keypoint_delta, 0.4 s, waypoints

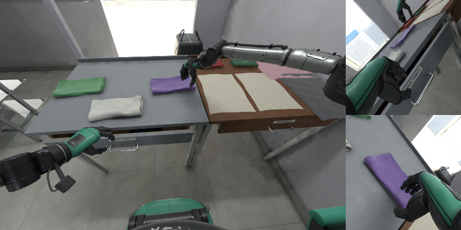R 80 374 532, -4 100 4, -55 -6 83, 46, tips 15 16 124, 21 77 125, 4 78 125, -12 78 122, -27 80 109. L -249 443 214, 15 94 30, -44 33 -84, 29, tips 15 -25 124, 21 -69 125, 4 -69 125, -13 -70 122, -28 -72 109. Base. Head -5 42. Camera 1266, 1 77 63, 100 -1 0

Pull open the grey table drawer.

R500500500503501497497500504t500500500i500500500m500500500r500500499l500501500 L546544487487491545452469555t500501500i500499500m500500500r500500500l500500500 B500500500 E500501
